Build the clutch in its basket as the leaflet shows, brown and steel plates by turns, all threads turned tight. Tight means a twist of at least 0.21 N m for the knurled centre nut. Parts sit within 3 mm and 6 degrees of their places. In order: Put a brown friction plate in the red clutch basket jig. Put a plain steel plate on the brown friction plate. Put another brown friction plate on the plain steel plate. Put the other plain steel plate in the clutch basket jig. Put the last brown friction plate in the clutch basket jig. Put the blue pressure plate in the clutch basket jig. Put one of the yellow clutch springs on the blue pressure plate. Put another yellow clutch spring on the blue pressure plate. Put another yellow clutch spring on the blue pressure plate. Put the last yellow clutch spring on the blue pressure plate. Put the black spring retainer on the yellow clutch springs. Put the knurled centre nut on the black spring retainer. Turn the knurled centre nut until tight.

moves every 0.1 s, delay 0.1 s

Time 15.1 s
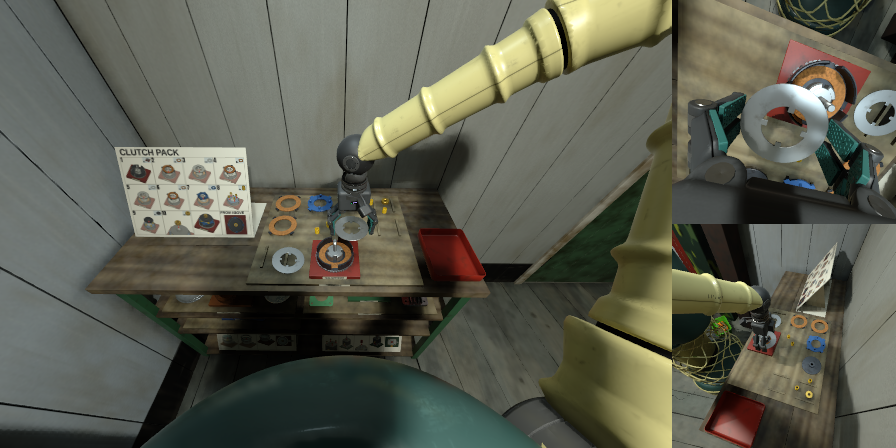C545 R510615361501600501400501498098e599486322 E495545

R476512483e475498509
R487512492e486502508
R496504497
hold
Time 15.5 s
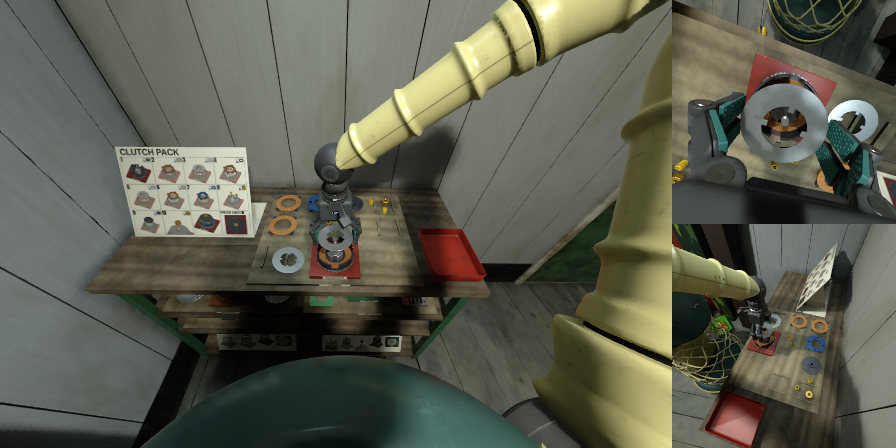C545 R500617354501600500400501498098e589484324 E495545

hold
R499514500
R500527500
R500529500e487510514
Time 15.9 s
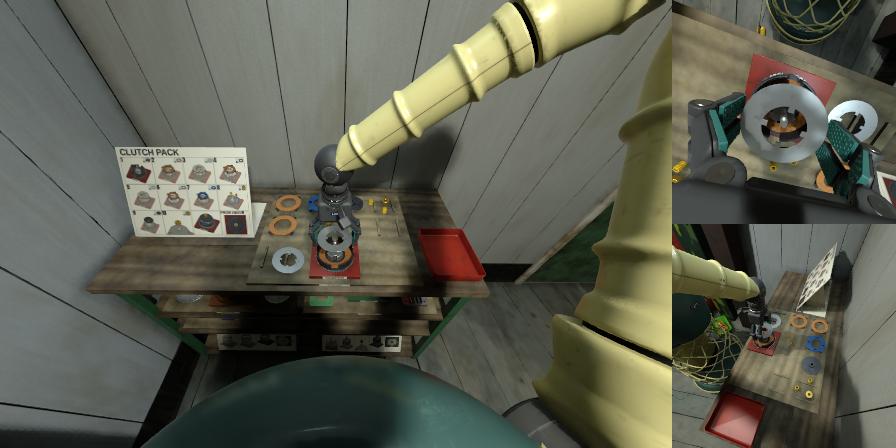C545 R500619354500600500400500498098e588485326 E495545

R500521500500499500500e492509511
R500511499e495505506
R500503499
hold
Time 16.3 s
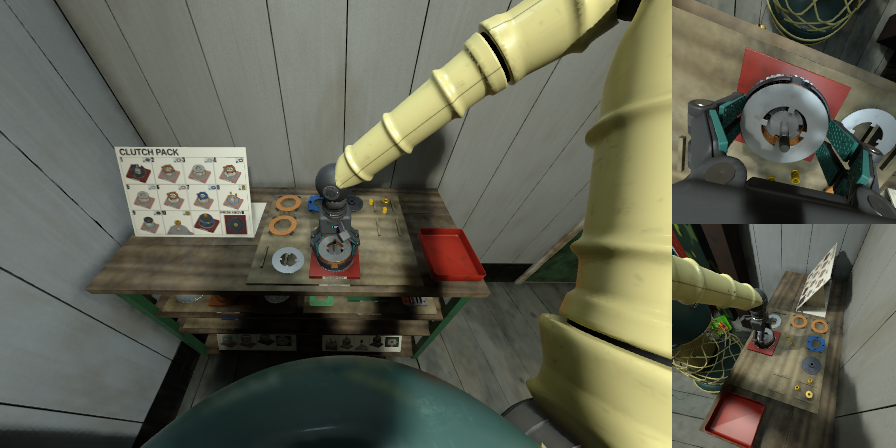C545 R500628353500600500400500497098e584488330 E495545

hold
R500500500500500500514
hold
hold
